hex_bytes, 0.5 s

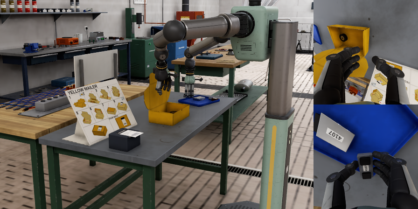R 241 605 2717, 1 100 0, -13 0 -99, 33, tips 0 -26 145, 23 24 146, 0 24 146, -23 25 146. L 33 435 2078, 4 91 40, -49 37 -79, 30, tips 0 25 145, 23 -22 146, 0 -23 147, -23 -23 147. Base. Camera 661, 0 24 97, 100 0 0

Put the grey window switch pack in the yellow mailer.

845AC046580B7FE94FDC58008008008008008008008008008008008008077F67FD800800800C41800800800800800800800800800800800800800800800
